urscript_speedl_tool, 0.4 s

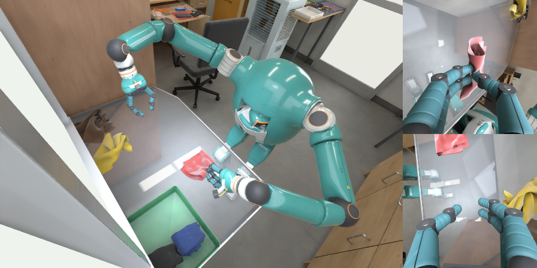R -157 576 562, 33 92 -22, -79 14 -59, 30, tips 0 -24 146, 12 23 147, -12 23 147. L 117 690 351, -50 65 56, -41 -76 51, 0, tips 0 11 144, 12 -3 146, -12 -2 146. Base. Camera 1574, 9 78 62, 99 -12 0

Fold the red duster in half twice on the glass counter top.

speedl(in_tool([0.000, 0.000, 0.000, 0.00, 0.00, 0.00]), a=5) # right
rq_move(194) # right
set_thumb([0.000, 0.000, 0.000]) # right
set_index([0.000, 0.000, 0.000]) # right
set_middle([0.000, 0.000, 0.000]) # right
speedl(in_tool([0.000, -0.047, -0.006, 0.15, -0.01, 0.00]), a=5) # left
rq_move(255) # left
set_thumb([0.000, 0.000, 0.000]) # left
set_index([0.000, 0.000, 0.000]) # left
set_middle([0.000, 0.000, 0.000]) # left
set_base([0.000, 0.000, 0.000])
